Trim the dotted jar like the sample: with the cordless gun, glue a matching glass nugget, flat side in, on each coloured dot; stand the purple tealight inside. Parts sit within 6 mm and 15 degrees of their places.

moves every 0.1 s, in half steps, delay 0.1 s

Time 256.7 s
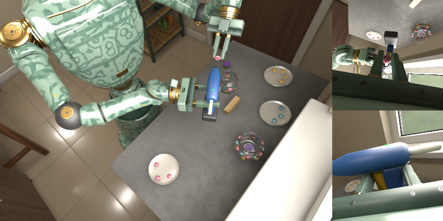C558 R523647350598499481481500402051e403634335 L526642387472571435591499460018e518653470

L491498484
L496498492
hold
hold
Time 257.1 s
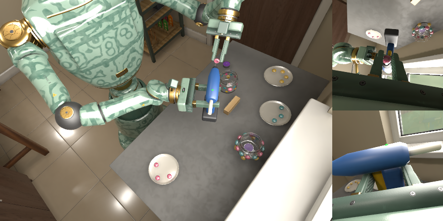C558 R523647350598499481481500402051e403634335 L525641384472571435592500460018e519653468

hold
R499498502500500500490
R499498502500500500490
R499496502500500500490
R498496499500500500490
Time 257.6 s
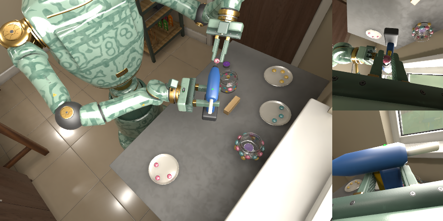C558 R523647350598500481481500402045e403634335 L525641384472571435592500460018e519653467

R498498499500500500490
R499498502500500500490
hold
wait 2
R499498502500500500510 L502500508
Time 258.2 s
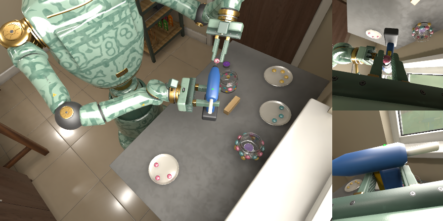C558 R523647350598500481481500402044e403633335 L525641384472571435592500460018e519653467

R499498502500500500504 L505504518498498499500
L513516533495494494500
L519532547489490488500
L524554560483484476500
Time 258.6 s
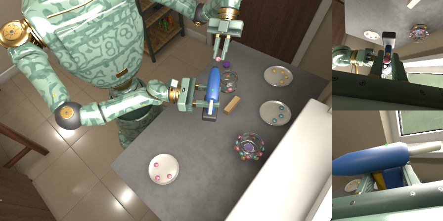C558 R523647350598500481481500402050e403633335 L527644389476570432593495463018e517655472

L529572568480478465500
L530582574484474460500
R498498499 L532586578487472455500e342558554
L532590580494470452500
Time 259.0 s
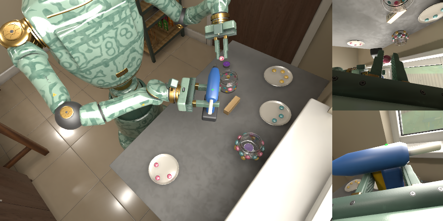C558 R523647350598500481481500402050e403633335 L533659403504562422593468480018e495667487

L532588580500470451500
L529582578504470455500
L525574570507474461500
L518554551508480471500
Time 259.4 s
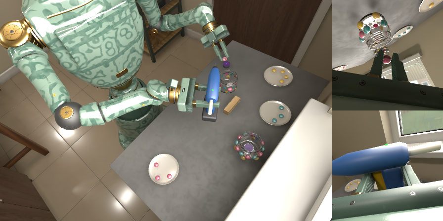C558 R523647350598500481481500402050e403633335 L540677420540554426579439498018e461674493

L511534530505486482500
L505518513502492489500
hold
L500500500500500500500
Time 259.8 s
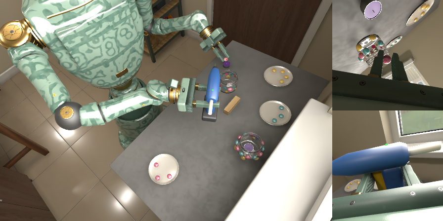C558 R523647350598500481481500402050e403633335 L542684426553550431571429502018e448674490

L498498499
hold
L498500499
L498510496
L498522492
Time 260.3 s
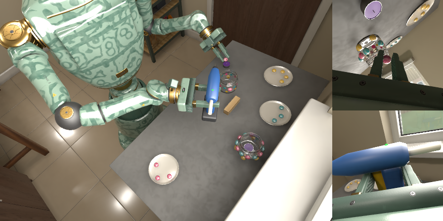C558 R523647350598500481481500402050e403633335 L542684425552550431571430502018e448674490

L499540484
L500552478498502499500
L501548474
L499536473
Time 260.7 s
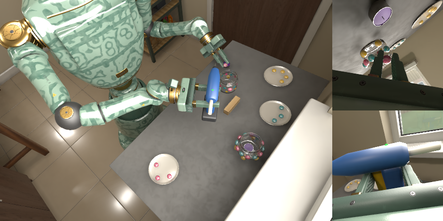C558 R523647350598500481481500402050e403633335 L542691422552550431571429502018e447675487

L499520477
L499506480
L499500487
L500500493
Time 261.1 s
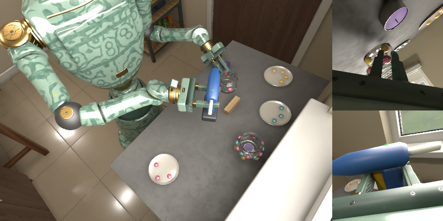C558 R523647350598500481481500402050e403633335 L543697417552550430571429502018e447676482

L499498494
L499498494
L499498494
L501498496500500500510
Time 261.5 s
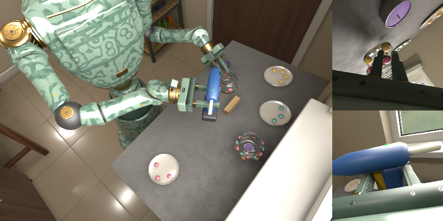C558 R523647350598500481481500402050e403633335 L543697416552550430571429502018e447676481

L499498497500500500506
hold
L498498499
L498498499
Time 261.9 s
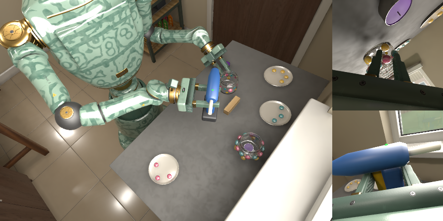C558 R523647350598500481481500402050e403633335 L543697415552550430571429502024e447676480

hold
L498500499
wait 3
R493492495 L499498504
R486488488 L499498509
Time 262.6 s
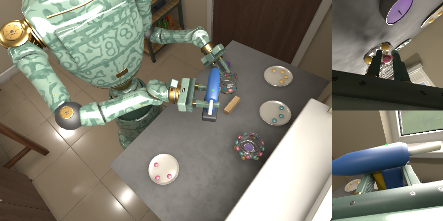C558 R523647350598500481481500402050e403633335 L543697414552550430571429502024e447676480

R475478476500502500500 L499494516
R468470466500504500500 L499486523500502500500
R457458453501506498500 L499462526498506499500
R446452444501506498500 L496434524496512499500
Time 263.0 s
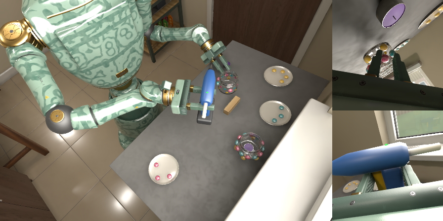C558 R517643344598500479479500402050e398631330 L542695418551550430571429501024e447676483

R439446437500506500500 L488408504493518500500
R436444434500506500500e436454459 L478396480490526500500
R437444433498508499500e433452464 L461410447487532498500
R435444431498508499500 L449430419486538495520
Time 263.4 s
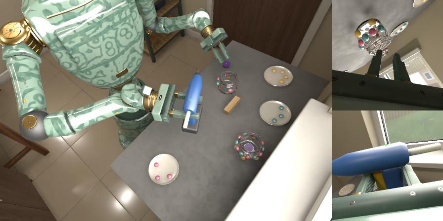C558 R504632331597500474474500403050e385623322 L539675417540546420570429494024e454674492

R435442431501508498500 L439452398487542494500
R435442431501508498500 L436468388488546492500
R435442431500506500500 L431478385489550488500
R436444434500506500500 L431482385491552482500
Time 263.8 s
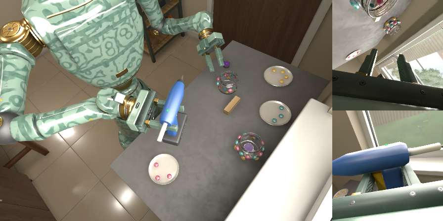C558 R490620317595500469469500405050e370614316 L526666395514537408563425480044e465675489

R439446437500508500500 L430484386494554474500
R444450440 L430486389495556468500
R452456450498506499500 L431492392498558457500
R459464460 L431496392498560450500
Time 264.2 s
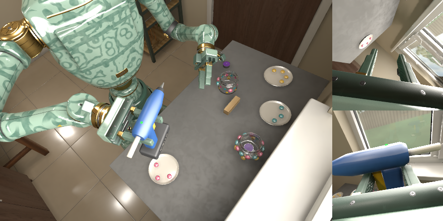C558 R478610303594500465465500406050e356605315 L511664371484534407534414463044e480675479

R473476472501504498500 L433502393501558442500
R482484480 L435506393503556436500e578466396
R491492492 L440512393502550433500
L440514393501544431500
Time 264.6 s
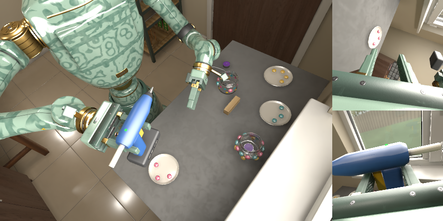C558 R473606298593500463463501407050e349602316 L497665349464546419479411459044e499669461

L443518393502538426500
L444520391501534421500
L445524389499530420500e512430380
L448528392501526421500e511414381
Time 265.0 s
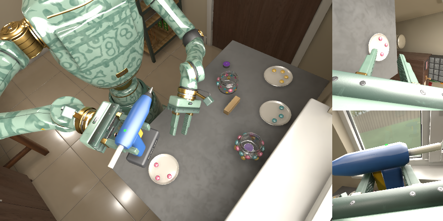C558 R473606298593500463463501407050e349602316 L485669326473565429427438471044e506659436

L457544400500520425500e495414387
L463562412499516434500e471430400
L471570432497512447500e462442418
L479570449498508457500e459452433
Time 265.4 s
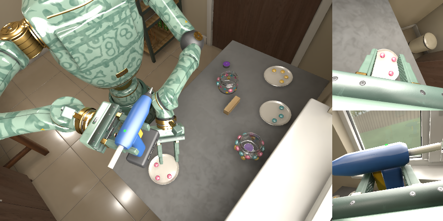C558 R472606298593500463463501407050e349602316 L476681306499573431403482483044e504643413

L490554469496506471500e466468455
L494536481497504483500e475484473
L497516493498502492500e485492487
hold
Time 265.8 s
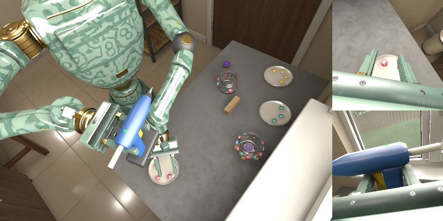C558 R473606298593500463463501407050e349602316 L474691299509571430401499486044e497636403

hold
hold
L497506501500500500480
L497516501
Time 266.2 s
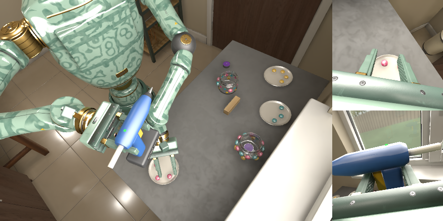C558 R473606298593500463463501407050e349602316 L474692300510571430401500486044e496635402

L499528502e491508499
L499536502e488508497
L498536503e485512497
R499496502 L498532503e486512500
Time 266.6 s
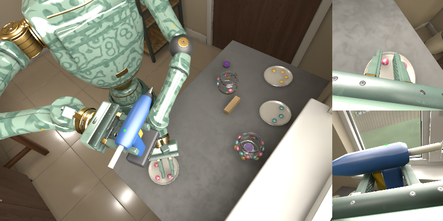C558 R473606298593500463463501407050e349602316 L474699300510571430401500486024e494637402

L499522502e488508499
L499512502
L499504502
hold
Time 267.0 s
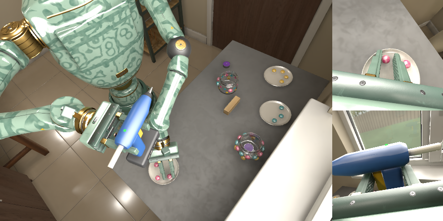C558 R472605298593500463463501407050e349602316 L473703300510571430401500486024e491639402

hold
L500500500500500500491
hold
hold
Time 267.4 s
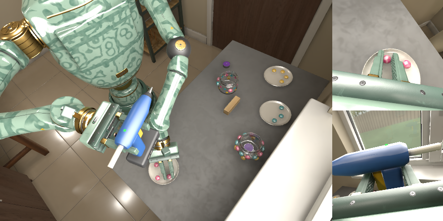C558 R472605298593500463463501407050e349602316 L473703300510571430401500486018e491639402

hold
L499498502499500502497
hold
L499498502500500500497
L499500502500500500497
L500500500500500500497
L500500500500500500497
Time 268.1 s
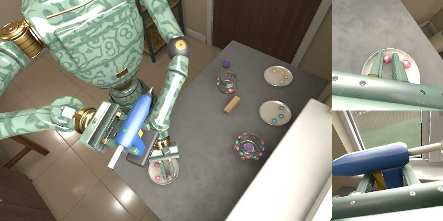C558 R472605298593500463463501407050e349602316 L473703300509571430401500486018e491639402

L500498500500500500497
L499498502500500500497
L499490502
L501478503500498500500e513480495
L504456505502494504500e528460495
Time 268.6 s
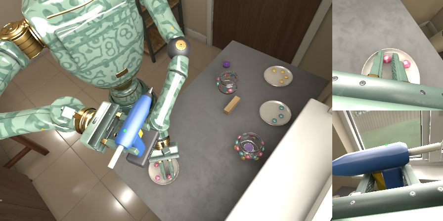C558 R472605298593500463463501407050e349602316 L473702300510571430401500486018e492639402

L508438513505488511500e540454498
L515422525505478521500e552440502
L521414536508468530500e558436511
L531422550511460537500e560448522
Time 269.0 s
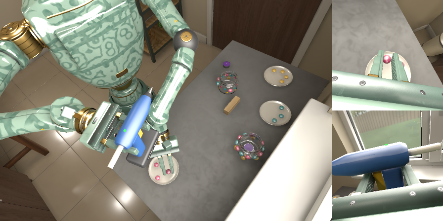C558 R472605298593500463463501407050e349602316 L475690302510573432403492477018e500630401

L536438561513456541500
L540454569512452542500
R501498503 L542464573512450542500
R504502508 L544470574514450543500
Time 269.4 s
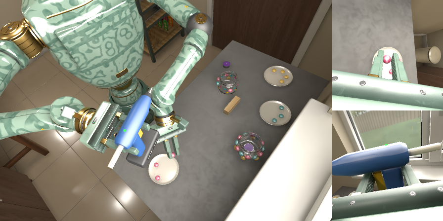C558 R472605298593500463463501407050e349602316 L482677314508581442420470447018e513621408

R511506515500498500500 L544472574514450543500
R522516527 L543472575512450542500
R531526536500496500500 L543470575511450544500
R544536549500494500500 L541470574511450544500
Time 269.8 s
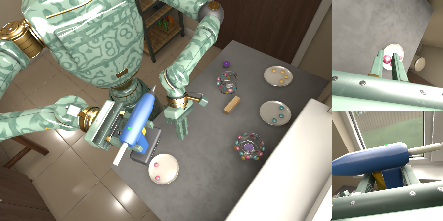C558 R475607300593500464464500407050e352603316 L491671330502587451457456421018e523621421

R554544556500494500500e559528499 L541470574513450545500
R560550565500494500500 L542468573513450545500
R560552568499494502500 L541468574513450545500
R562552569500494500500 L541468574513452545500
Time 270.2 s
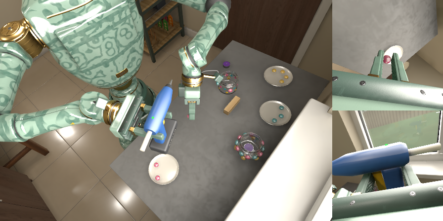C558 R486617312595500468468500405050e363610315 L500664345490589457503457410018e531622436

R562552569500492500500 L540468573512452547500
R562552569500492500500 L541468572512452547500
R562552569500494500500 L541466572513452548500
R562552569500494500500 L541466572514454551500
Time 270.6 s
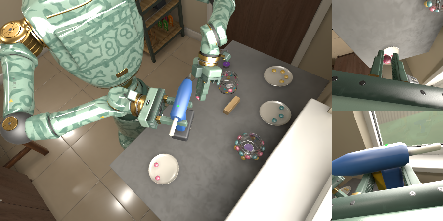C558 R500628326596500472472500404050e378620319 L509657360475587458546472416018e535622453

R560552568499492502500 L539466570514456551500
R558552564501492503500e563530539 L539466570514456553500
R556548560502494501500e559528541 L539464570516458555500
R547538552500494500500e550526537 L538464568516462555500
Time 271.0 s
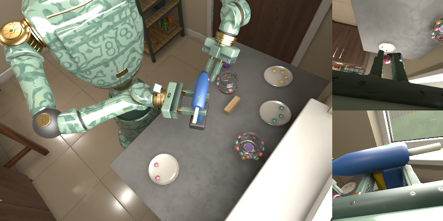C558 R513640340597500477477500403050e393628327 L517650375458579455576504436018e536621470

R535532541e539520532 L536466561515464552500
R522522527500498500500 L527470543514470543500
R514512519500498500500 L514476522511478534500
R506506509 L501486498507488522500
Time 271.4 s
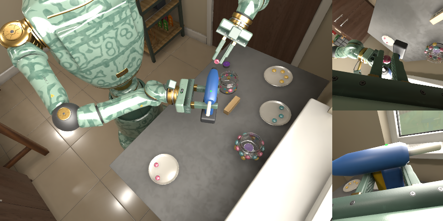C558 R522647349598500480480500402050e402633334 L525643387444566450582540460018e534617483

L492494483504496512500
R498498499 L490498479
L491498484
L493498493
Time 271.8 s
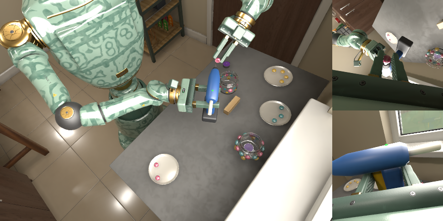C558 R523648350598500480480500402050e403634335 L525641385439561450579551466018e535619480

hold
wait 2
L499500502
R499498502500500500490 L499502502
R499498502500500500490
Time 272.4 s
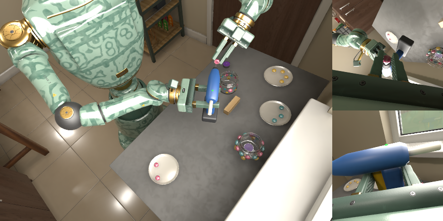C558 R523648350598500481481500402050e402633335 L524641384439561449579550465018e535619480

R499498502500500500490 L499500502
R500496500500500500490
R500496500500500500490
hold
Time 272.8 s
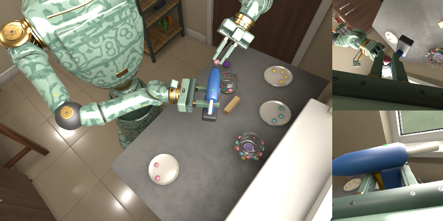C558 R523648350598500480480499402045e403633335 L524642384439561449579550465018e535619480

R497498501
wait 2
R499498502500500500510 L502500508498500499500
R499498502500500500505 L508502517497500498500
L520514528487506491500
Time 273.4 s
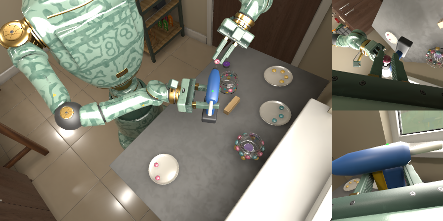C558 R523648350598501480480499402055e403633335 L525642385440561449580550465018e535619480

R499498502 L533530540476512481500
L550552547463518470500
L560570551451524459500
L567582551444528447497
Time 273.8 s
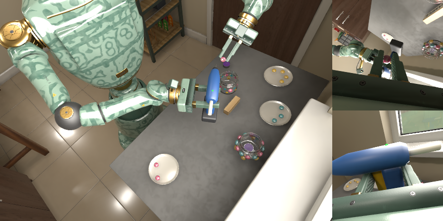C558 R523648350598501481481499402051e403633335 L533650394444559442581527448018e532617489

L571588551441528440497
L571586551445528435497
L571586551449526433497
L566580548455522435497
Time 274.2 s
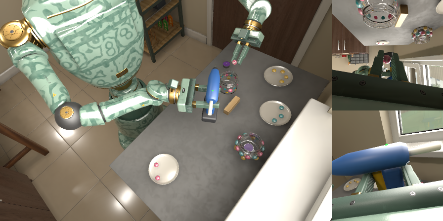C558 R523648350598501481481499402051e402633335 L548669404455554429567468433018e529617496

L557570541463518441497
L540550530475514456497
L524532519483510471497
L512516508493504485497
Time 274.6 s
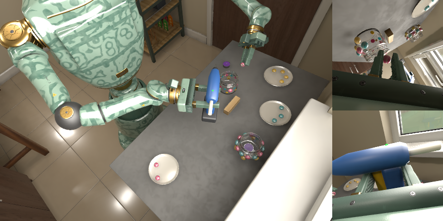C558 R523648350598501481481499402051e403633335 L560682412465550421541432439018e527624497

L503504502499500494497
L498498499501500498497
L497498501500500500497
L498498499500500500497
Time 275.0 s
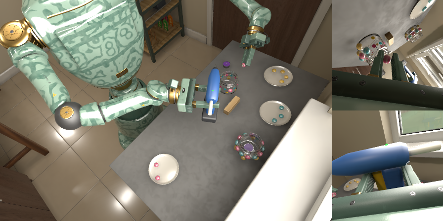C558 R523648350598501480480499402051e403633335 L561683413467551421537429440018e527625497

L500498500500500500497
hold
L497504501
L495514497500500500497
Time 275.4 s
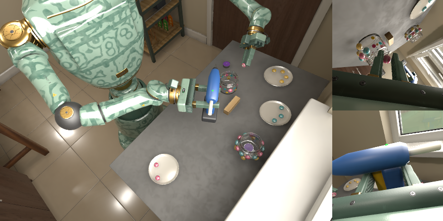C558 R523648350598501480480499402051e403633335 L561683413467551420537429440018e527625497

L490532493499502502500
L486548488
L482552488
L479542485
